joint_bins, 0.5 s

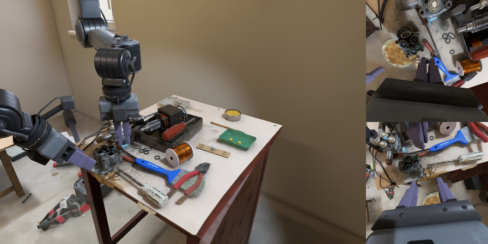R joints -14 -6 2 94 -72 -57 161, 302 -24 91, 5 59 -81, 100 -9 0, 50. L joints -10 3 -18 100 -46 -91 25, 315 96 93, 0 1 -100, 64 77 1, 9. Torso joints 628. Base. Camera 768 -255 440, -51 72 -47, 81 59 1

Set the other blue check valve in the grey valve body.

128 128 128 128 128 128 128 136 134 143 82 122 143 140 151 1 128 128 128 128
